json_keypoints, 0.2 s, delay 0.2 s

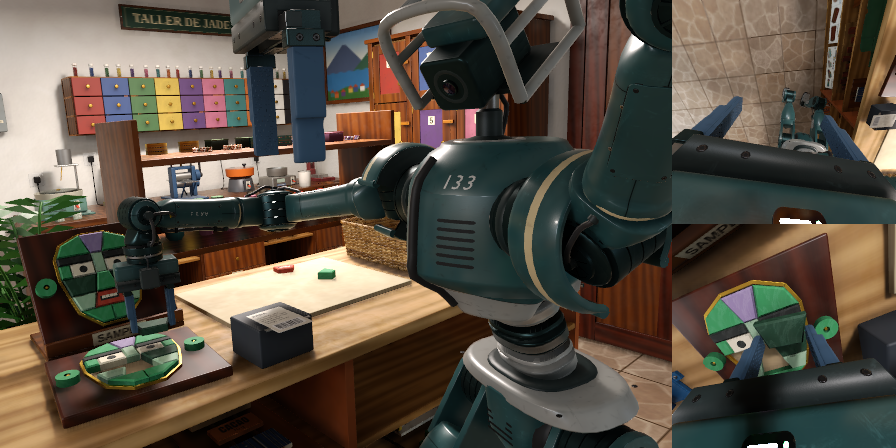R 515 -374 80, -1 1 -100, -99 -11 1, 57. L 409 252 423, 0 0 -100, 0 -100 0, 110. Base. Camera 522 657 438, -35 -92 -19, -93 36 -5
{"right": {"points": [516.2, -374.9, 199.9, 553.8, -369.7, 79.7, 476.9, -378.2, 80.2]}, "left": {"points": [408.6, 252.2, 543.1, 408.7, 187.3, 423.0, 408.6, 317.3, 423.1]}, "base": [0.0, 0.0, 0.000]}

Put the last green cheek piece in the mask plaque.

{"right": {"points": [581.5, -317.6, 190.3, 614.4, -310.4, 70.3, 548.4, -323.7, 70.3]}, "left": {"points": [408.5, 252.5, 543.1, 408.6, 187.5, 423.1, 408.4, 317.5, 423.1]}, "base": [-0.1, 0.2, 0.000]}
